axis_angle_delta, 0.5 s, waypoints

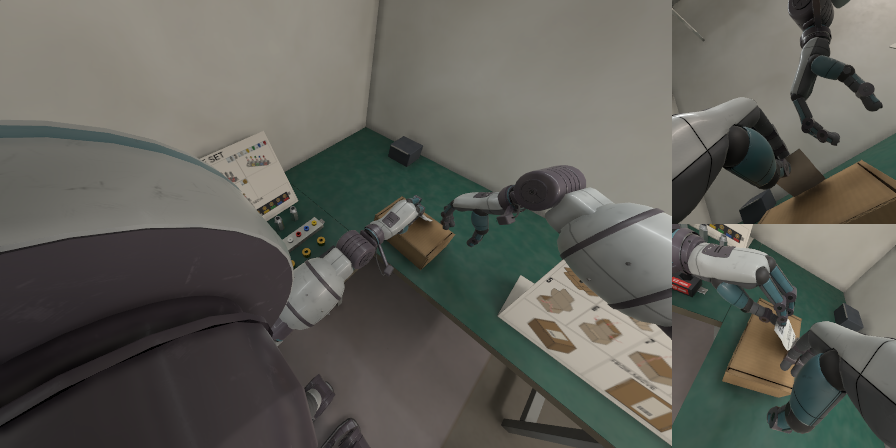R 646 102 963, -3 -17 -99, 23 96 -17, 62, tips 21 16 153, 30 99 155, 6 99 155. L 609 230 959, 84 -2 -54, -54 2 -84, 0, tips 19 -52 151, 26 -66 153, 5 -67 153. Base. Camera 111 55 1513, 40 46 -80, 75 -66 0

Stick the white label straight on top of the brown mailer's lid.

right position: 2.0 1.8 -1.1; rotation: -0.24 0.10 0.97 9.8; gripper: 6.3; thumb: 0.0 0.0 0.0; index: 0.0 0.0 0.0
left position: -1.6 0.1 -4.6; rotation: 0.03 1.00 -0.01 12.6; gripper: 0.0; thumb: 0.3 -2.6 -1.2; index: 0.3 1.3 -0.5; middle: 0.2 1.1 -0.5
base: 0.0 0.0 0.0
